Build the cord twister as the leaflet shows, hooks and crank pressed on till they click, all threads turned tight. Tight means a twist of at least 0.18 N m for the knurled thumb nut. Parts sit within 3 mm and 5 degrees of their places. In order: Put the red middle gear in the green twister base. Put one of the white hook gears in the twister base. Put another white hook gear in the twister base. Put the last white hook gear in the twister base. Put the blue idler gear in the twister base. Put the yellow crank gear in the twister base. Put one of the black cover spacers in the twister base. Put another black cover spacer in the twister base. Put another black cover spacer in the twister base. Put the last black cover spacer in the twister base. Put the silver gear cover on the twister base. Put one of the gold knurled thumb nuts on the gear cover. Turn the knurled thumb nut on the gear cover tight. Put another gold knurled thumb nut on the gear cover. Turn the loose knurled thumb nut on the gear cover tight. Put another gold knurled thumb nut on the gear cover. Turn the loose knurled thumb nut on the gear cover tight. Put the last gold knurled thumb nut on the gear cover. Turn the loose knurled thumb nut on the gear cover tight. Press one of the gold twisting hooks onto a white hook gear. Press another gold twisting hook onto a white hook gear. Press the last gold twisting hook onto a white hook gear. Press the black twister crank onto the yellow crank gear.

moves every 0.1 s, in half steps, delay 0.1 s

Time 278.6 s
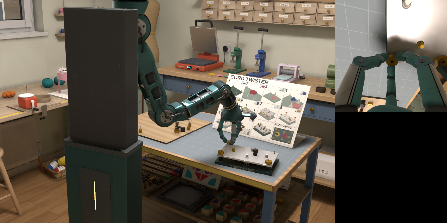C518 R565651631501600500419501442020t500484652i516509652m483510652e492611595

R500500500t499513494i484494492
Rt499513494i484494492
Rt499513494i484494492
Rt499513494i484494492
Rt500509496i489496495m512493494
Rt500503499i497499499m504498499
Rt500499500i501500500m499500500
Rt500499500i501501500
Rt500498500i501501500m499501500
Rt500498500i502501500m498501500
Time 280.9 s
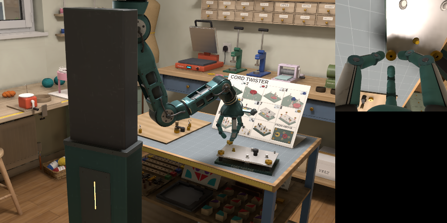C518 R564646631501600500419501442033t500476653i522512652m479512653e493611595

R500500500499462502500t500507500i495497500m506497500
R500502500498430501500t500513500i490494500m510494500
R502502499500416500500t500509500i490494500m511494500
R502500499500412500500t500506500i495497500m505497500
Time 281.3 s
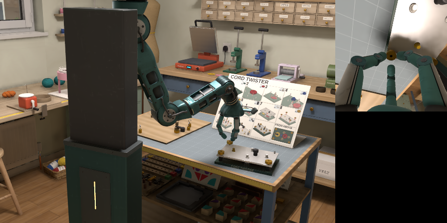C518 R564646631500600499444499417018t500485653i516509653m485509653e497610594

R502500499500412500500i495497500m504498500
R500502500501412502500t500505498i496498498m505497498
R500502500501412502500t500501500i498499500m502499500
R502502499500418500500i499499500
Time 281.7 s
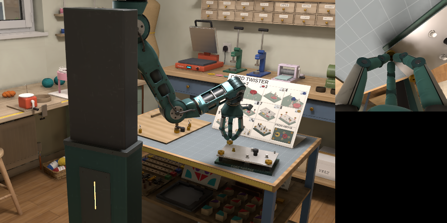C518 R564647631500600499508499400005t500490652i510506652m491505652e506605595

R501500502502450499500
R501500502501484502500
hold
R499500498500500500500
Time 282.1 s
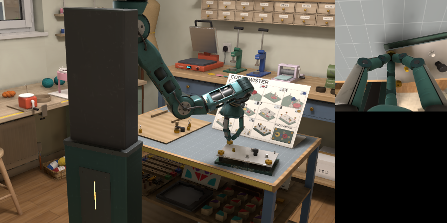C518 R564647631500600500538500408005t500489653i509505652m491505653e510603596

hold
R500500500
hold
R500510500
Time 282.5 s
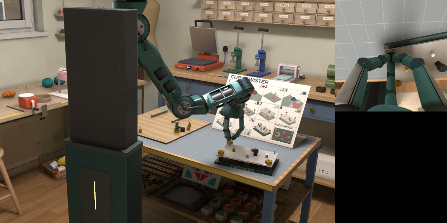C518 R564647631500600500538500408005t500489653i509505652m491505653e509603596

R498520501500508500500
R498516501500550500500
R499514498498594501500
R500514500498614501500
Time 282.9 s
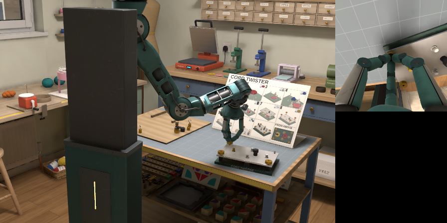C518 R564648631500600500514500401005t500490653i509505652m491505653e507605595

R498514501498620501500t500499500
R498512499500620500500t500499500
R498506501499602498500
R500494500499520498500
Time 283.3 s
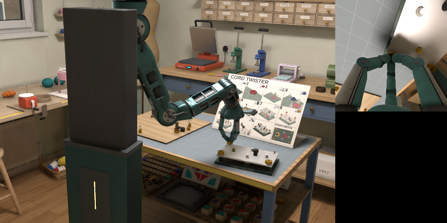C518 R564648631500600500428500431004t500489652i509505652m491505652e494611594

R500484500500432500500m499501500
R502484499500392500500
R502496499500384500500
R502512499500382500500
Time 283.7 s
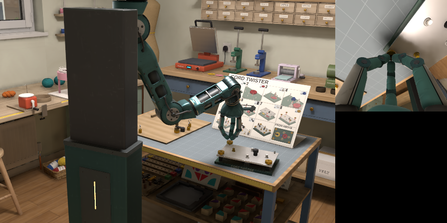C518 R564646630500600499486500401005t500489652i509505652m490506652e501608594

R501522502501398502500
R501518502500482500500
R500512500500570500500
R499512498500610500500
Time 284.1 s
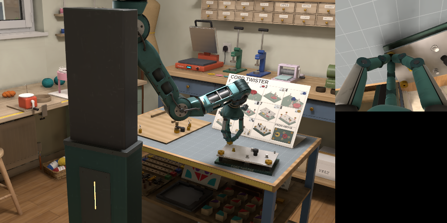C518 R564648631500600500504500400005t500490652i509505652m490506652e504606594

R499512498500620500500
R499510498498622501500i501501501m500500501
R500506500500606500500t500499501
R500494500499522498500m500500501
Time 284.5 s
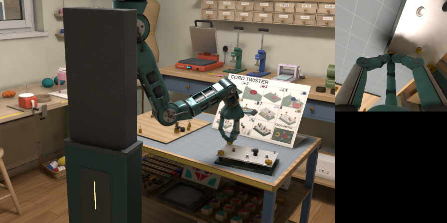C518 R564648631499600500434499425004t500489652i509505652m491505652e496610594

R498484501499434498500
R502484499500392500500
R504494499500382500500
R504512499500382500500t500501500
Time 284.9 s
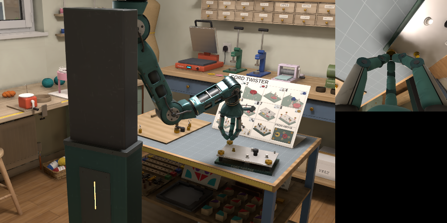C518 R564646630499600499476499403006t500489653i510506653m491505653e499609594

R501524502502400499500
R501518502502482499500
R500514500500570500500
R500514500498612501500t500499500
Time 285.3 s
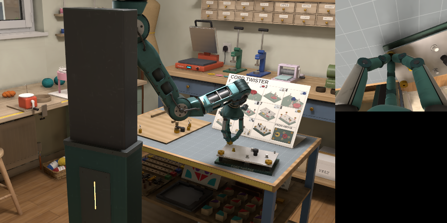C518 R564648630500600500504500400005t500490653i509505653m491505653e504606594

R500514500500620500500
R500512500500620500500
R500506500500604500500
R501496502499522498500
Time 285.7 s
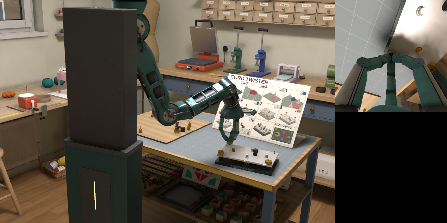C518 R564648630499600500428499430005t500489652i509505652m491505652e494611595

R501484502499434498500
R502484499502394499500
R503494497502384499500
R502512499500382500500
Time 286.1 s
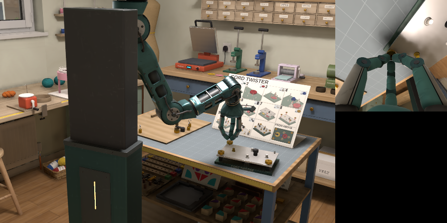C518 R564646630499600499475499403005t500489652i510506653m491505653e499609594

R501522502502398499500
R502518501502482499500
R502514501500570500500
R500514500498612501500
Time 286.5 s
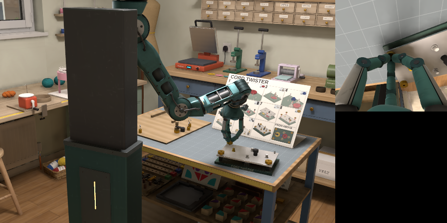C518 R564648630500600500504500400005t500489652i509505652m491505652e504606594

R500514500500620500500
R500512500499622498500
R501506502499604498500
R501496502499522498500
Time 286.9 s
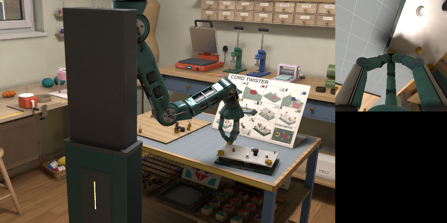C518 R564648631499600500428499430005t500489652i509505652m491505652e494611595

R500484500500434500500
R504484499500392500500
R504494499502384499500
R502510499502382499500
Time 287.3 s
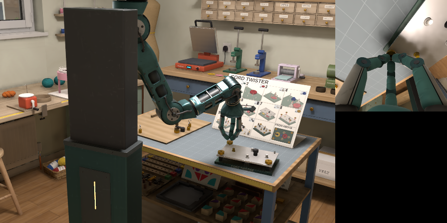C518 R564646630499600499476499403005t500489652i510506653m491505653e499609594

R501522502502398499500
R501520502500482500500
R500514500500570500500
R500514500500612500500
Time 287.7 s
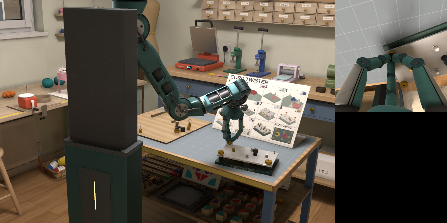C518 R564648630500600500514500401005t500489652i509505652m491505653e506605595

R500512500500620500500
R500512500500620500500
R500506500499604498500
R500496500499522498500
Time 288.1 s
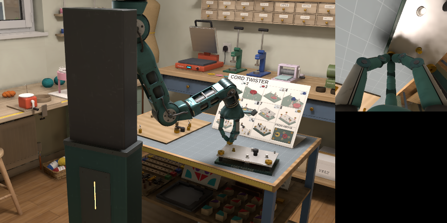C518 R564648630499600500428499430005t500489652i509505652m491505652e494611594

R500484500500434500500
R504484499500394500500
R504494499499384498500
R502510501502382499500
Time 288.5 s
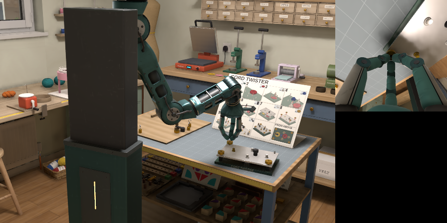C518 R564647630500600499486499401005t500489653i510506653m491505653e501608594

R501522502502390501500
R501518502502432499500
R501510502500476500500
hold
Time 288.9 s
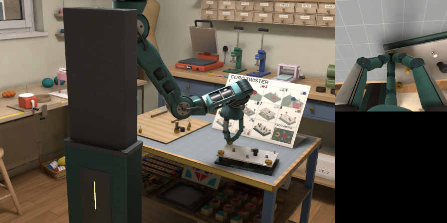C518 R564648630500600500539500408005t500489652i509505653m491505652e509603596

hold
R501512502500552500500
R500514500499602498500
R500514500499618498500
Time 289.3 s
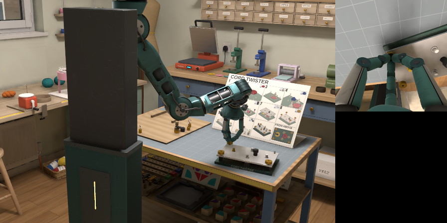C518 R564649630500600500504500400005t500489652i509505652m491505652e504606594

R500512500500620500500
R500510500500622500500
R500506500500604500500m499500500
R500494500499522498500
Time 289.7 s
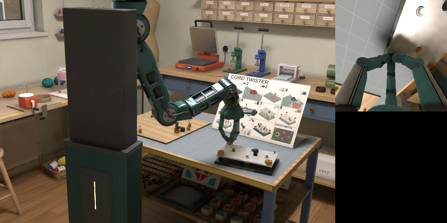C518 R564649630499600500428499430005t500489652i509505652m491505652e494611594

R500484500499434498500
R502484499499392498500
R502494499500384500500
R502512501500382500500
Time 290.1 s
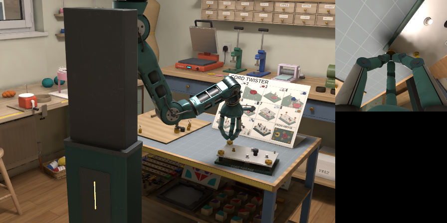C518 R564646630500600499486499401006t500489652i510506653m490506652e501608594

R502524501502398499500
R502518501502482501500
R500512500500570500500
R500512500498612501500
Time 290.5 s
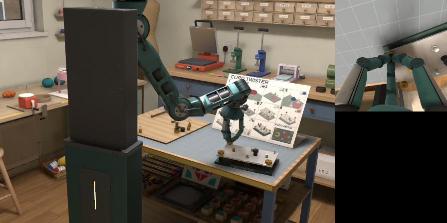C518 R564649631500600500514500401005t500489652i509505652m490506652e506605595

R500512500500620500500
R498510499500620500500
R498506501499604498500m500500501
R498494501499522498500
